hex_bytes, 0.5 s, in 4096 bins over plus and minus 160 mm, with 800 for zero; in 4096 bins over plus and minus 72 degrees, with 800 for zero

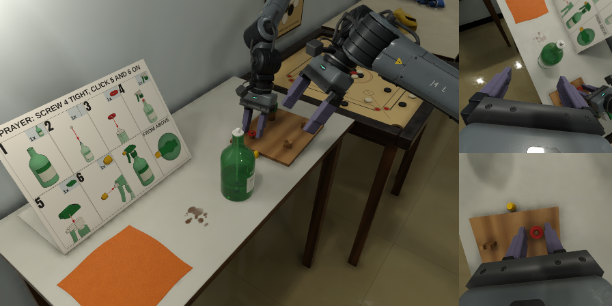R 70 666 933, -15 96 -25, -85 0 52, 36. L 152 453 697, -52 83 -18, -33 0 94, 94. Base. Camera 705, 0 63 78, 100 0 0

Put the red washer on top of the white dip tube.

800800800800800800ACF800800800800800800000800800800
